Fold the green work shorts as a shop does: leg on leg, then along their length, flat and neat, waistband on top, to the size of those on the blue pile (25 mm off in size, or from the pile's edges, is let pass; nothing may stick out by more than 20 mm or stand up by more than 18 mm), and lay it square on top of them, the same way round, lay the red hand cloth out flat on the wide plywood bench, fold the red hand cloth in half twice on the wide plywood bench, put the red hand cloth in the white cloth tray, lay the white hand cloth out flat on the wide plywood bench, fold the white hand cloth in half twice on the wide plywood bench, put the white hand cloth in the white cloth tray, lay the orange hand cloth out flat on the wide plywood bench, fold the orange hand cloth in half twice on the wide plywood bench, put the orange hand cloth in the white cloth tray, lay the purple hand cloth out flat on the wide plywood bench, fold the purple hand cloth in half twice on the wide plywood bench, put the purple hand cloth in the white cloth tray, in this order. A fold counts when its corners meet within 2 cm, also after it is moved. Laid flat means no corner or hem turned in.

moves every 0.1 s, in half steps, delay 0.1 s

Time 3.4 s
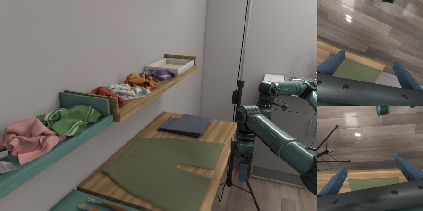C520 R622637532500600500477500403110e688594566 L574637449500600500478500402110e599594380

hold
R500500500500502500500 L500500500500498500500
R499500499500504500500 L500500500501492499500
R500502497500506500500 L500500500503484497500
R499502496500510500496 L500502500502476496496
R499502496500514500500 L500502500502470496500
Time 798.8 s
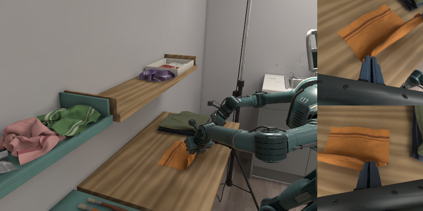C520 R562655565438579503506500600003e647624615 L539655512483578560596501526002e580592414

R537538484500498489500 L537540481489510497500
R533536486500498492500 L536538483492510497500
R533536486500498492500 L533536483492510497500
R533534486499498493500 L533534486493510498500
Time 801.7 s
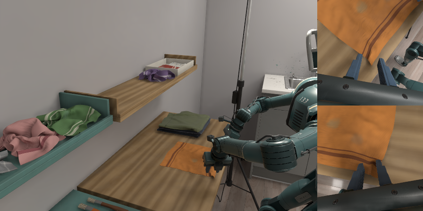C520 R582672556453588502504500600027e652631615 L560671501497588547600500505036e583595408

R504456516499514496500 L484458485497514500500
R504460519500518494504 L482462487496514501503
R502464523497524491500 L478468491494514500500
R499470525496530490500 L475470494494514500500
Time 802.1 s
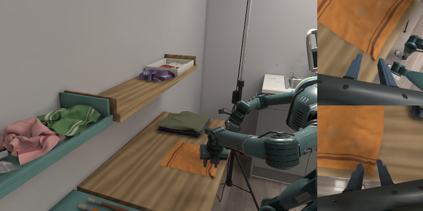C520 R583662560456590507515500599031e650626616 L557662498502589545600500495039e584592407

R496472528498532489500 L469472496493514501500
R496474531498532489503 L465474497493514501500
R495476532496530490500 L463476499494514503500
R493480531496528490500 L465482500496514501500
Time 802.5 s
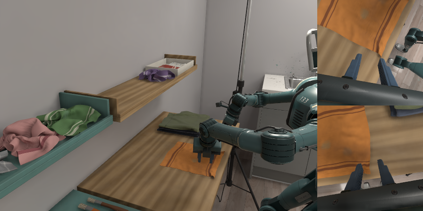C520 R582656566466593513538500592034e647623615 L550655497506591540599500484039e582590411

R495484524499522493500 L472486502496510501500
R497490517499514496500 L482494501497506500500
L490496501
R500500503
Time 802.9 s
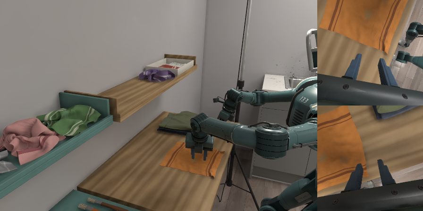C520 R581652572474595516553500585034e645621615 L544652497509593537597500476039e580589415

L500500500
hold
R501502499 L500502500499500501500
R504508493500498497500 L497502506499502501500
R508518485497498494491 L493504512497504500500
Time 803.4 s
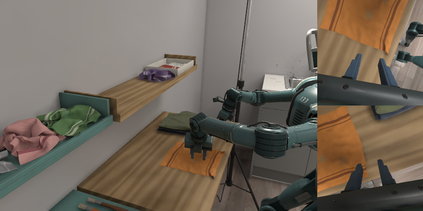C520 R581652572474595516553500585034e646621615 L544652497509593536597500475039e579589415

R514532471492496488500 L487510521494508500500
R518542461491492484490 L482516528491512503500
R515544461491490481500 L482520533493512504500e477498552
R511544462489490483497 L483524535493512504500e480498552
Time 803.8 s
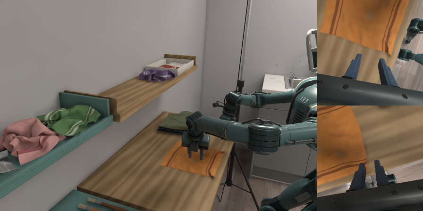C520 R584659566481598511550500587018e644624612 L541654501510594532595500470039e576589422

R505542465491492484500 L483528535493510504500
R504540469492492486497 L485532536494508503500
R502534476492492486500 L488532534494508503500
R502530482493494487500 L492528527494508503500
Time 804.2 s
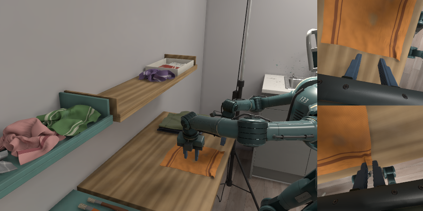C520 R586668559493600504544500590012e642629608 L537660509511596526593500462039e572590434

R500528489496496493500 L497524520
R500524492 L500520514
R499520496 L498516510
R499518499 L498512507
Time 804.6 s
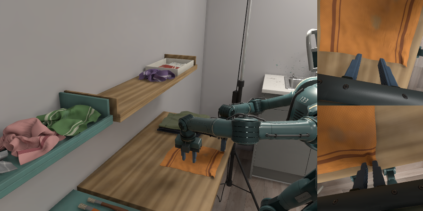C520 R586675555500600500541500591012e641631605 L536666514510597523591500459039e570593441

R499514499 L500506503
L501502501
R500502500
hold
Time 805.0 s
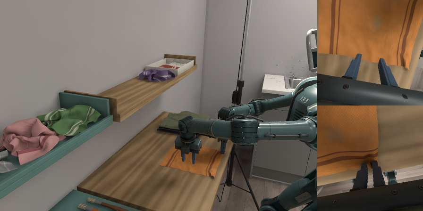C520 R586678555500600500541500591012e641632604 L536668515510597523591500459039e570594442

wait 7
R500502500
R500504500
R500504500
R499504501500500500504
R500506503
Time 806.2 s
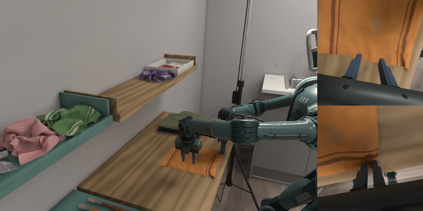C520 R586678555500600500541500591012e642633604 L536668515510597523591500459039e570594442

R503506503501500499504
R504504504
R503504506500500500504
hold
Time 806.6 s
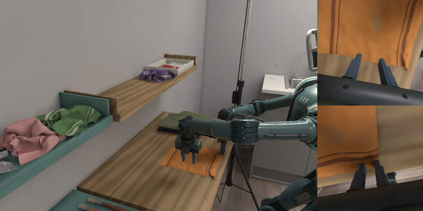C520 R586679556500600501541499591020e642633604 L536668515510597523591500459039e570594442

R501506504500500500503
R503504506
hold
hold
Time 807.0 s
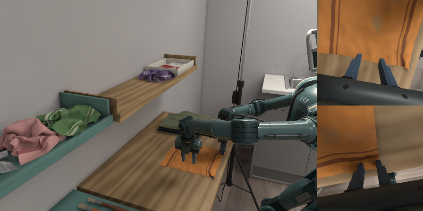C520 R586679557499600501541500591027e643633605 L536668515510597523591500459039e570594442

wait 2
R501498501
R501494501
R501484501499500499500
R501476501499502499500 L500500500
